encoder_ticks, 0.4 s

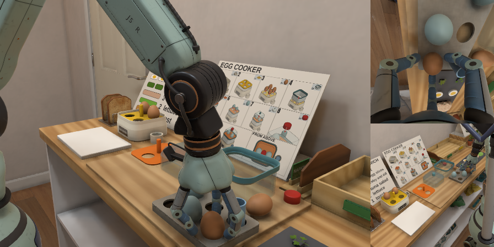R joints 51 21 115 23 35 -46, 303 -342 53, 16 0 -99, 91 -39 15, 55, tips 0 -35 146, 31 18 146, -31 18 147. Torso joints 280. Base. Camera -43 -716 395, 58 76 -30, 80 -60 0
2632,2290,3355,2312,2450,1519,55,0,-35,146,31,18,146,-31,18,147,280,0,0,2048

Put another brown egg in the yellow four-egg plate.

2624,2293,3354,2298,2448,1537,46,0,-31,146,27,16,146,-26,15,146,280,0,0,2048
